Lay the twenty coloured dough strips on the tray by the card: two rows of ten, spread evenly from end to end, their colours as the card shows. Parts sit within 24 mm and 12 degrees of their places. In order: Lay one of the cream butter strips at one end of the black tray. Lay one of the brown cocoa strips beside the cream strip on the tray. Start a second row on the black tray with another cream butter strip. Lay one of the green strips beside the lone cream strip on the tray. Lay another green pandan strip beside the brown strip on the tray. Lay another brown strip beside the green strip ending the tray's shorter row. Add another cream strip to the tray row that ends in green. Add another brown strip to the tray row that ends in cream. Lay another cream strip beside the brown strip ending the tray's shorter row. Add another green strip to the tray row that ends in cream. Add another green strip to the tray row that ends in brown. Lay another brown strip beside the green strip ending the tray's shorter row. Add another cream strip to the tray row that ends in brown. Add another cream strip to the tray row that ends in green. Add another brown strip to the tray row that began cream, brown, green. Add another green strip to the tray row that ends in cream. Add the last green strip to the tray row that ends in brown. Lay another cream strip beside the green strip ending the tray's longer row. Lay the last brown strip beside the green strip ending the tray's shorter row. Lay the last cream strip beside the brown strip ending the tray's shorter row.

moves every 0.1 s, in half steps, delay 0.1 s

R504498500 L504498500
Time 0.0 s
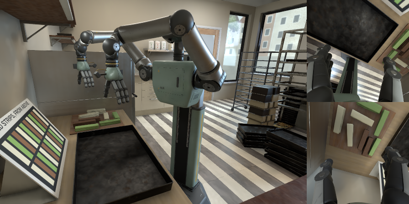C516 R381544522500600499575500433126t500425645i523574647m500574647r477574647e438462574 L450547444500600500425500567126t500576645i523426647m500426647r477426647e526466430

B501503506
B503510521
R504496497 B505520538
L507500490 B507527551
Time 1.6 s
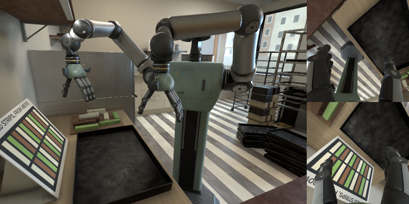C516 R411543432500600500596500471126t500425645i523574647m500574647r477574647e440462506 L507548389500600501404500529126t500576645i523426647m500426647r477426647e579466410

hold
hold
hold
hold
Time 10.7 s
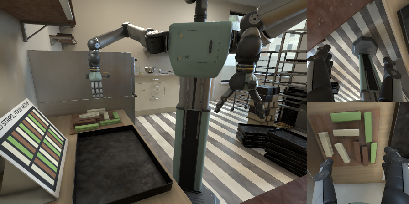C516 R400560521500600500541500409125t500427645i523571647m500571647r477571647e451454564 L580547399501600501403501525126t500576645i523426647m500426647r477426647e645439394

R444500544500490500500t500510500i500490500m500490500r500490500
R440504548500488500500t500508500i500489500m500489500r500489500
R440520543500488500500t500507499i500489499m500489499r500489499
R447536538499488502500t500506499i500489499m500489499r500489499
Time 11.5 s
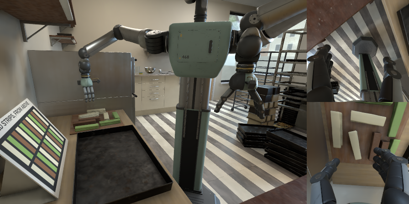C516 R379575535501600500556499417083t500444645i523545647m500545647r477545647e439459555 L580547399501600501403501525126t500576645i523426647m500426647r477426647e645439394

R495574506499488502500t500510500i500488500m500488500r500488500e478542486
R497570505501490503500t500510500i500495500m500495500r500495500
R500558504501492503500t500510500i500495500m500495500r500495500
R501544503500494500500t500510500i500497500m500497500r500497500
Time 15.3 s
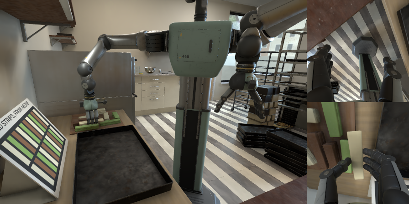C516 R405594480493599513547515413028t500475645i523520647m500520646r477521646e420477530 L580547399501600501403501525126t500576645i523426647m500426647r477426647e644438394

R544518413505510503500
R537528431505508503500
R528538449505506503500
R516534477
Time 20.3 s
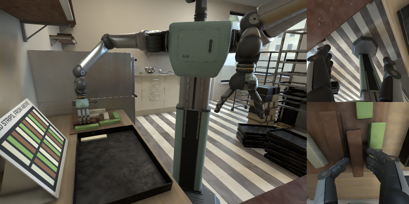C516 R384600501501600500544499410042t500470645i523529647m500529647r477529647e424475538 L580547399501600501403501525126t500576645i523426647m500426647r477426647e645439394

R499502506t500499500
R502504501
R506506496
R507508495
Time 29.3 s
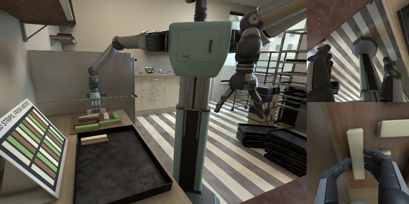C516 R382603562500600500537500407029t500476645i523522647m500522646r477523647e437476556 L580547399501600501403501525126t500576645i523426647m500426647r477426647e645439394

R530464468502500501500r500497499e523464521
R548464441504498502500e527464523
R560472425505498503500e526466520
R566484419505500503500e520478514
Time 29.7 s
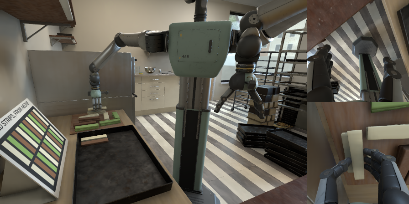C516 R389595553499600503538503408028t500476644i523521647m500522646r477522646e443467561 L580547399501600501403501525126t500576645i523426647m500426647r477426647e645439394

R567494417504500502500e512488508
R565498416504500502500e502496501
R567498417504500500500e494502495
R567498417504500500500e486506488
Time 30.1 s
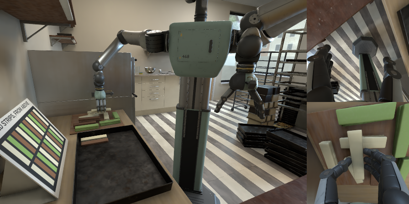C516 R402594537497600506538507408028t500476644i523521647m500522646r477522646e444466562 L580547399501600501403501525126t500576645i523426647m500426647r477426647e644439394

R568498420504498502500e481510484
R569498416504498502500e471514474
R568498418504500500500e462518465
R567498417504500500500e454522454
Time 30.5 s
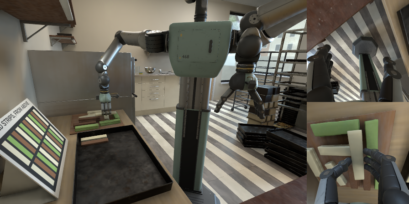C516 R416594519496599510539511408028t500476644i523521647m500522646r477522646e440468558 L580547399501600501403501525126t500576645i523426647m500426647r477426647e644439394

R566498419505500503500e448528442
R565498421505500503500
R568500420506500501500
R568502420504500500500
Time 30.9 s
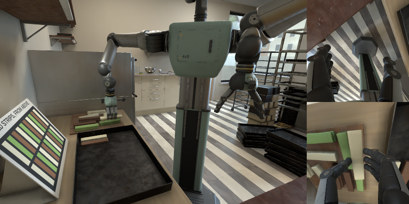C516 R430594500494599514539515409028t500476644i523521647m500522646r477522646e429473546 L580547399501600501403501525126t500576645i523426647m500426647r477426647e644439394

R566510419504498502500
R563520424505498503500
R551532439505500503500
R535540457504502502500
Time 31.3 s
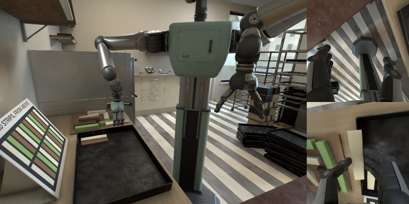C516 R445598480492598518539519410028t500476644i523521647m500522646r477522646e415484512 L580547399501600501403501525126t500576645i523426647m500426647r477426647e644439394

R522536478502500501500
R510526494
hold
R501502503
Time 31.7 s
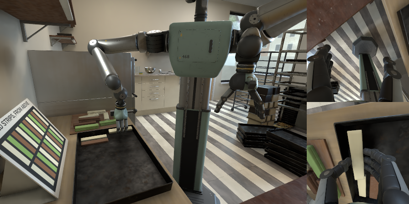C516 R449605476492598519539521410028t500476644i523521647m500522646r477522646e414488503 L580547399501600501403501525126t500576645i523426647m500426647r477426647e644438394

hold
hold
R502510496500502500500
R504520493
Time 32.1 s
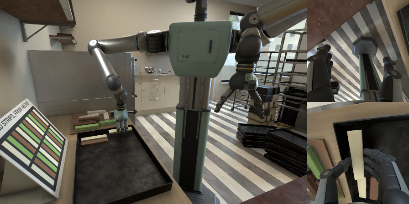C516 R449605476492598519539521410028t500476644i523521647m500522646r477522646e414488503 L580547399501600501403501525126t500576645i523426647m500426647r477426647e644439394

R504516497
R503508499
R502502501
hold
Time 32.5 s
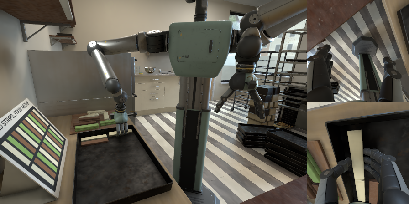C516 R449609475492598519538521410028t500476644i523521647m500522646r477522646e414490500 L580547399501600501403501525126t500576645i523426647m500426647r477426647e644439394

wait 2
Rt500502500i500499500m500499500r500499500
Rt500499500i500499500m500499500r500499500
Ri500501500m500501500r500501500
R502496501i500501500r500501500
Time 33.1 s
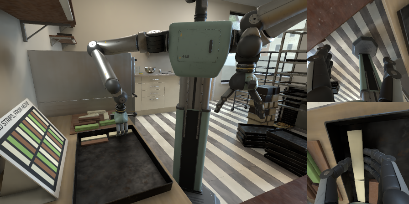C516 R449609475492598519538521410029t500475645i523521647m500522646r477522646e414490500 L580547399501600501403501525126t500576645i523426647m500426647r477426647e644439394

R502494501t500499500i500502500m500502500r500502500
R503492499t500499500i500502500m500502500r500502500
R503482499t500495500i500505500m500505500r500505500
R501468503t500493500i500508500m500507500r500507500
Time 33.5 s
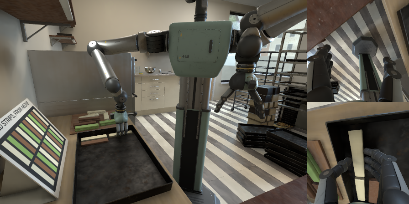C516 R449607474492598519538521410033t500474645i523524647m500524646r477524646e414489501 L580547399501600501403501525126t500576645i523426647m500426647r477426647e644439394

R489452521496498498500
R473442540493498496500r500504500
R457452563490498497500m500502500
R446472576488496496500r500501500e551454656
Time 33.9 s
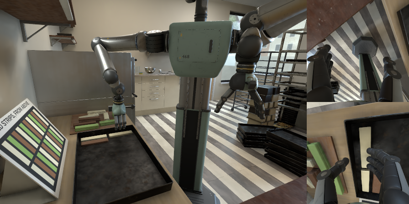C516 R443597482494599514540516410045t500468645i523531647m500530646r477530647e417480523 L580547399501600501403501525126t500576645i523426647m500426647r477426647e644439394

R441486580489496495500e564462644
R441496580489498495500e570466623
R441502582488496496500
R442506578488496496500
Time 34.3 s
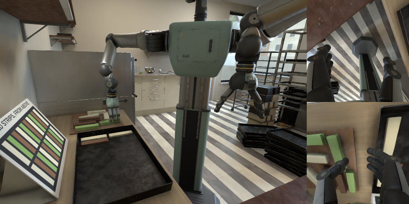C516 R430595500497600506543507410045t500468645i523531647m500531646r477531647e432472551 L580547399501600501403501525126t500576645i523426647m500426647r477426647e644438393

R449512570490496497500
R460518556492496498500
R477520533e512506513
R493520514498500499500
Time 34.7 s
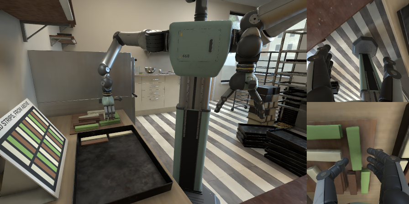C516 R421599512499600501545501411045t500468645i523531647m500531646r477531647e438469557 L580547399501600501403501525126t500576645i523426647m500426647r477426647e644438393

R500510504
hold
R504498502
hold
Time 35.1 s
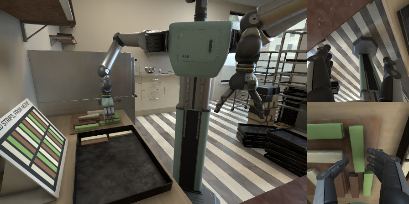C516 R420601513500600500545500411045t500468645i523531647m500531646r477531647e439471557 L580547399501600501403501525126t500576645i523426647m500426647r477426647e644439394

hold
hold
R501510498t500503500i500495499m500497500r500497500
R502522496t500505500i500494499m500495500r500495500
R501522498
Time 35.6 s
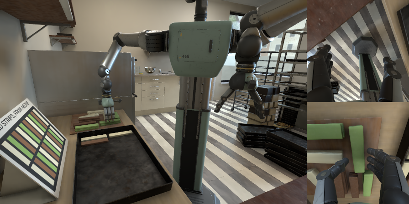C516 R420602512500600500545500411045t500468645i523530647m500530646r477530647e438471557 L580547399501600501403501525126t500576645i523426647m500426647r477426647e644438394

R500514500t500505500i500495500m500495500r500495500
R502506501t500505500i500496500m500496500r500495500
Rt500505500i500496500m500496500r500495500
Rt500505500i500495500m500496500r500495500
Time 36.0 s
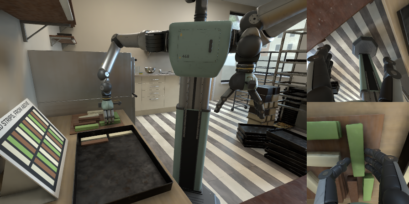C516 R420606512500600500545500411034t500473645i523524646m500525646r477525647e436473555 L580547399501600501403501525126t500576645i523426647m500426647r477426647e644439394

Rt500499500i500501500m500495500r500501500
Rt500502500i500499500m500499500r500499500
Rt500505498i500499499r500498499
hold
Ri500498499m500498499r500497499
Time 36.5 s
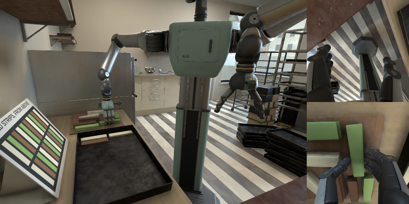C516 R420606512500600500545500411031t500474645i523523647m500523647r477523647e436473555 L580547399501600501403501525126t500576645i523426647m500426647r477426647e644439394

R504486500
R508472493502500501500i500497500
R523464469505502503500
R537464445507502504500
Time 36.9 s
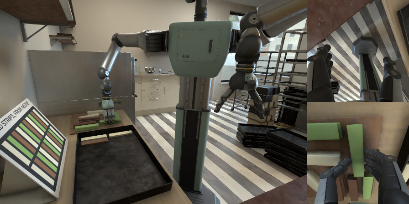C516 R421603511500600501545501411029t500476644i523522646m500522646r477522646e437472555 L580547399501600501403501525126t500576645i523426647m500426647r477426647e644439394

R548472428507502504500e466514460
R554484420507502504500e450528439
R555492418510502503500e441534414
R554494420510502503500
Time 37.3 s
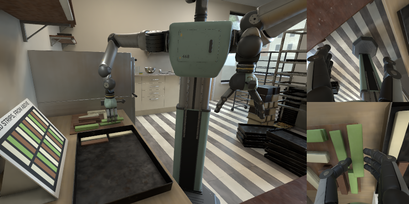C516 R430597497497600506543507410029t500476644i523522647m500522646r477522646e430474547 L580547399501600501403501525126t500576645i523426647m500426647r477426647e644439394

R555498418509502505500
R555502418509504505500
R555506418509504505500
R551512422509502505500
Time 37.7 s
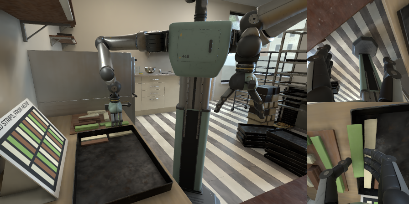C516 R442597478494599513541514410028t500476644i523522647m500522646r477522646e417482520 L580547399501600501403501525126t500576645i523426647m500426647r477426647e644438394

R543524437507502504500
R534530455505502503500
R520526479
R508520493
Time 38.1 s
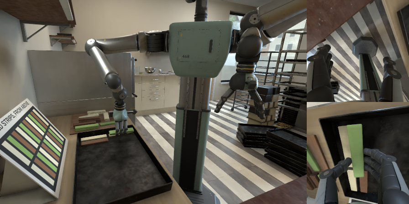C516 R451602464491598519539521410028t500476644i523522647m500522646r477522646e414489492 L580547399501600501403501525126t500576645i523426647m500426647r477426647e644438394

R502512501500500500500
hold
hold
hold
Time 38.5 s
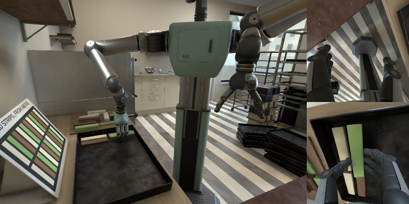C516 R452606463491598519539521410028t500476644i523522647m500522646r477522646e415491488 L580547399501600501403501525126t500576645i523426647m500426647r477426647e644438394

R500510500t500502500r500499500
R500520500t500501500i500499500m500499500
R502516501t500499500i500501500m500501500r500501500
R503508499
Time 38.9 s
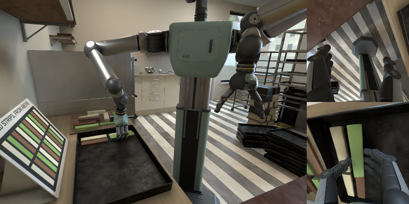C516 R452608463492598519539521410029t500476644i523522647m500522646r477522646e415492488 L580547399501600501403501525126t500576645i523426647m500426647r477426647e644438394

R503500499t500499500i500502500m500502500r500502500
R503492499t500499500
R500478500498500499500t500497500i500504500m500504500r500503500
R493466505t500496500i500506500m500505500r500505500
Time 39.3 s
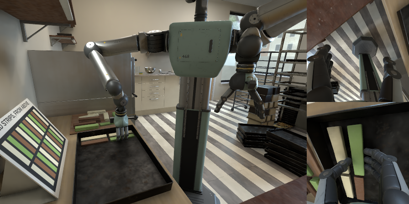C516 R452609462492598519539521410031t500475644i523523647m500524646r477523646e415492487 L580547399501600501403501525126t500576645i523426647m500426647r477426647e644438394

R469456518496500498500t500496500i500505500
R440454530493500496500t500497500
R421464541491500495500r500502500
R411480547491502495500m500501500
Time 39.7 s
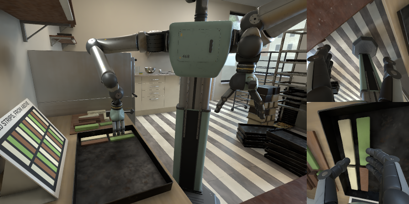C516 R444600465493598516539517410040t500471645i523528647m500528646r477528646e414486502 L580547399501600501403500525126t500576645i523426647m500426647r477426647e644438394

R404490548492502498500
R406496544492500498500e528484590
R406498544490500497500t500499500e530492578
R408500545490500497500e526492563
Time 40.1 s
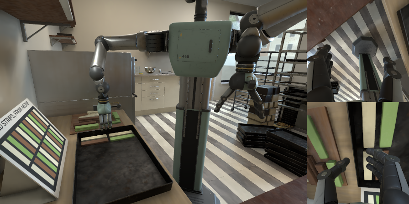C516 R424597476496599510539511409041t500470645i523529647m500529646r477529646e419480526 L580547399501600501403501525126t500576645i523426647m500426647r477426647e644438394

R406500549492500498500e520490544
R406500549492500498500e517494529
R416504542492500498500e508498515
R431508535494500499500e503500504
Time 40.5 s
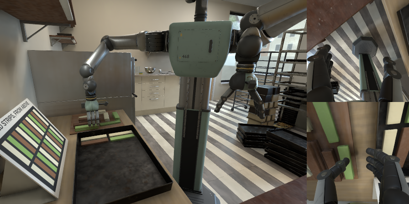C516 R403598485499600503539504408042t500469645i523529647m500529646r477529646e423478537 L580547399501600501403501525126t500576645i523426647m500426647r477426647e645439394

R457510523e498502495
R481512511498500499500
R496508503
hold
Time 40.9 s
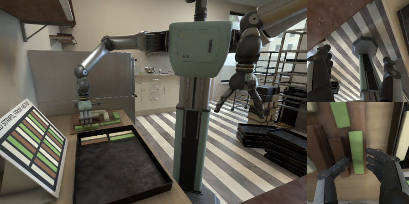C516 R392600490501600500539500408042t500469645i523529647m500529646r477529646e423479537 L580547399501600501403501525126t500576645i523426647m500426647r477426647e645439394

hold
hold
hold
R502510501499498502500t500503500i500496500m500497500r500497500
R502520501t500504500i500495500m500495500r500495500
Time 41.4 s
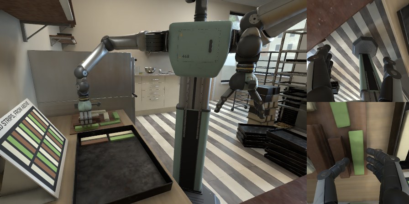C516 R392601490500600500539500408042t500469645i523529647m500529646r477529646e423479537 L580547399501600501403501525126t500576645i523426647m500426647r477426647e645439394

R502520501501498503500i500495500
R502514501t500504500i500495500m500495500r500495500
R503506504500500500500t500504500i500495500m500495500r500495500
Rt500504500i500495500r500495500
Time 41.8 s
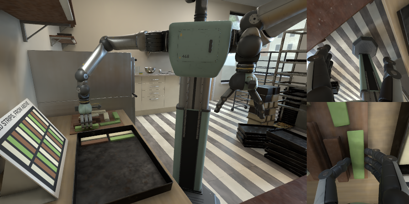C516 R392606490500600500540500409032t500474645i523523647m500523646r477523647e422479534 L580547399501600501403501525126t500576645i523426647m500426647r477426647e645439394

Rt500500501i500499500m500501500r500501500
Rt500503499i500498499m500499499r500499499
Rt500504499
Rt500505499i500497499m500497500r500497500
hold
R503496499
R504484497r500498499
